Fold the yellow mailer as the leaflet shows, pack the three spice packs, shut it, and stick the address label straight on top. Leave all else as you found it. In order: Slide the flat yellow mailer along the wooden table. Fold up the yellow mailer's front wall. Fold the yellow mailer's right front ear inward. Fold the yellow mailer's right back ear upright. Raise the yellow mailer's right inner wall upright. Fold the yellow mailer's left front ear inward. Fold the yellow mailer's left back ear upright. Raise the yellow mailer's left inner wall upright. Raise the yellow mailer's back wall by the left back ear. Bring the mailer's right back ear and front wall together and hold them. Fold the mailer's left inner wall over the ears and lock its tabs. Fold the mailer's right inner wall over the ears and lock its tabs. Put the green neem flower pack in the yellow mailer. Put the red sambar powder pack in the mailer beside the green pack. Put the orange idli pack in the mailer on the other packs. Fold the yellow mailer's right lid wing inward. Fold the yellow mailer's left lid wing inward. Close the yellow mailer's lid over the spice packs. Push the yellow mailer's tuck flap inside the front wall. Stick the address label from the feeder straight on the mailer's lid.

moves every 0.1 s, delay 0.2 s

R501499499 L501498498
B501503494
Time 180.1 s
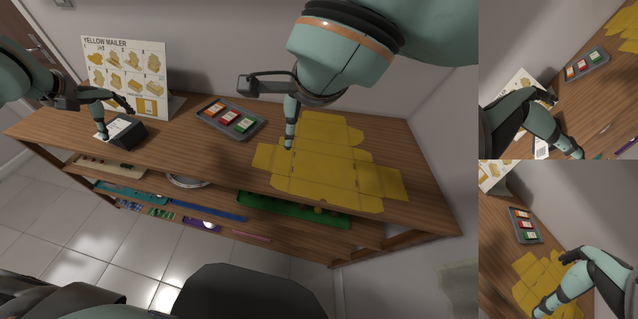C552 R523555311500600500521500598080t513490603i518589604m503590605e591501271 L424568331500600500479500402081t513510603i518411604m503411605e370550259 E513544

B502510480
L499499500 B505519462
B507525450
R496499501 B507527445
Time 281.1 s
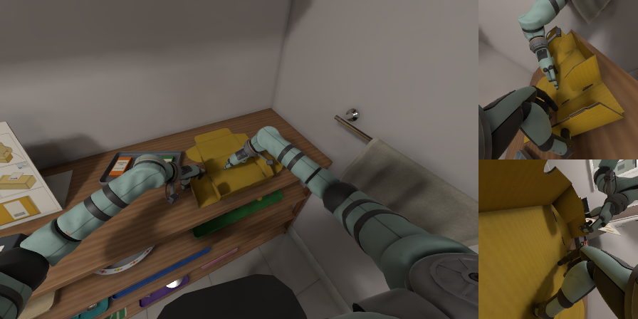C548 R497637365479590538411498455052t513493602i513579606m506536562e569598304 L463629337500599512433509426023t513488590i514442591m505463562e399595261 E487543

L497500496i500505500
L497501496500501501500i500505500
L497500496i500505500
L497500496501500501500i501505500
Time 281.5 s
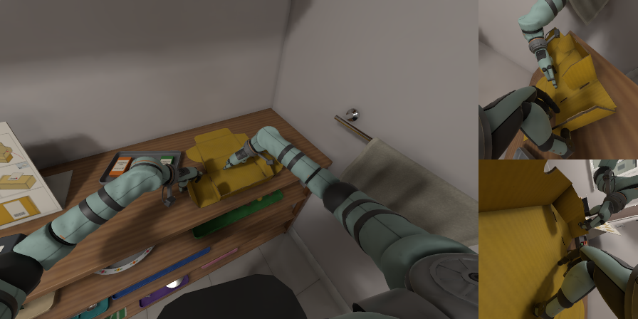C548 R497637365479590538411498455052t513493602i513580606m506536562e569598304 L462630335500599512432509427020t513488590i515448591m505463562e397595259 E487543

L497500496i501505500
L497500496500501500500i501505500
Li500505500
Lt500498500i500501499
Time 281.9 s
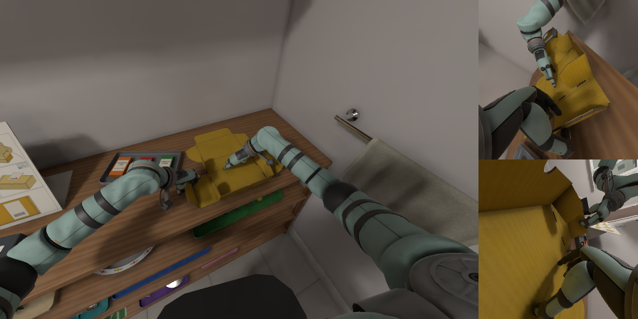C548 R497637365479590538411498455052t513493602i513580606m506536562e569598304 L460630333498599513432509427017t513488590i516454592m505463562e396596258 E487543

Lt501493499i501504497m500500498
Lt501489498i502507495m500500497
Lt501488498i502509495
Ri503500500 L501498500m500500497
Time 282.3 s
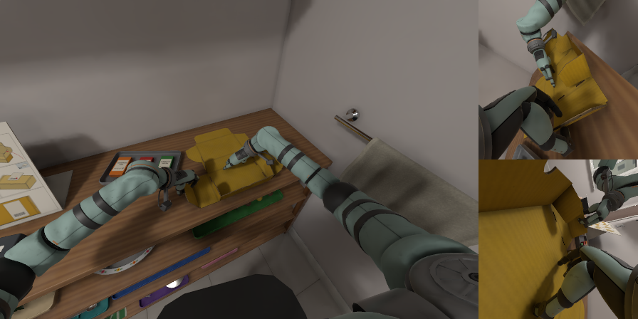C548 R497637365479590538411498455052t513493602i513580606m506536562e569598304 L460630333499599513431509428011t514484590i517458590m505463561e395595257 E487543

L504487502t501490497i502508496m500500497
L508476504500500501500t501492498i501507497
L513473507498500502500t501492497m500500497
Ri503499501 L518475510497500503500t501491495i502509493
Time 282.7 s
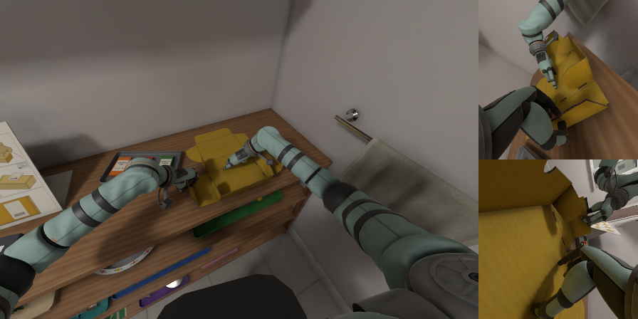C548 R497637365479590538411498455052t513493602i513580606m506536562e569598304 L461626333499599513431509428000t514475590i517462589m505463557e395594258 E487543

L523480512497500503500m500500498
L525484513497500503500i502510491m500500498e523490525
L527488513497499503500
L528492514497499502500
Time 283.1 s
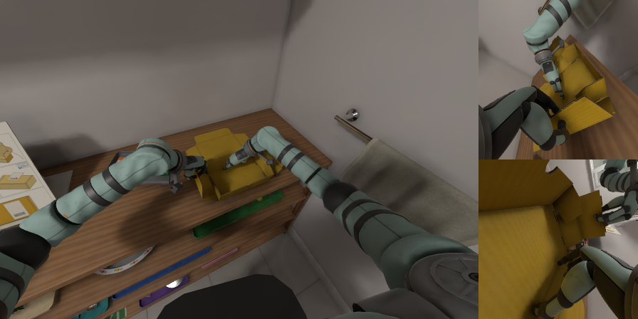C548 R497637365479590538411498455052t513493602i513580606m506536562e569598304 L469617337494599509431503428000t513474591i517462591m505463555e400588269 E487543

L528497515497500502500
L526501514498500503500
Ri503500500 L516502509499500502500
Lt503493496i503512489m500499499
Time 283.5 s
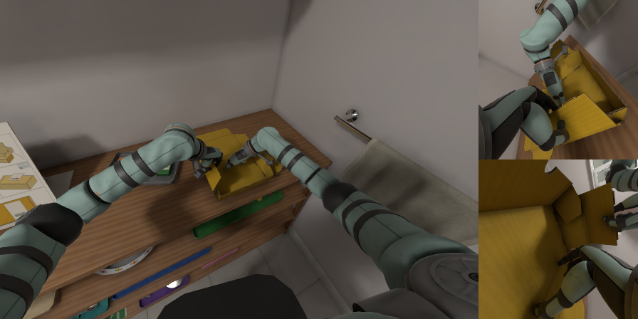C548 R496637365479590538411498455052t513493602i513580606m506536562e569598305 L481614343490599504431496428000t512474590i517460591m505463553e412584279 E487543

Ri503500500
hold
hold
hold
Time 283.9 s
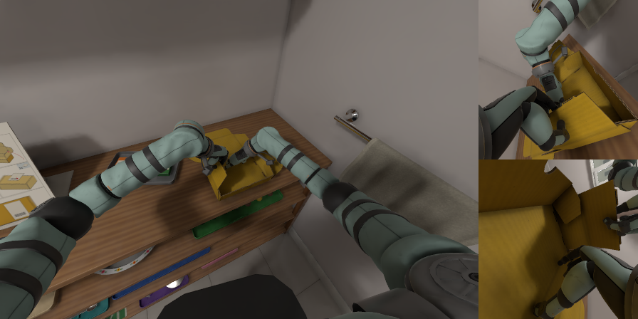C548 R496637365479590538411498455052t513493602i513580606m506536562e569598305 L484615344488599503431494428000t512474590i516460591m505462553e417583282 E487543

hold
Ri503499501
L497502501t503495498i503510492
L490501497501499498500t501498499i501504497
L481500493503499497500t500501500i500499500
L477500491504500496500t500502500i500499500
L477499491503500496500t500503500i500499500
